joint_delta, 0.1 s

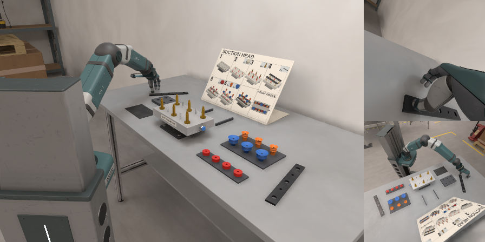R joints 13 49 67 14 0, 815 -161 22, 22 -5 -97, 95 -22 22, 44, tips 16 17 124, 24 76 125, 6 76 125. Torso joints 480. Base. Camera -639 -385 511, 90 4 -43, 4 -100 -1

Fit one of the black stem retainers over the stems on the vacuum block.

R495498505497503502t501498500 B500500500
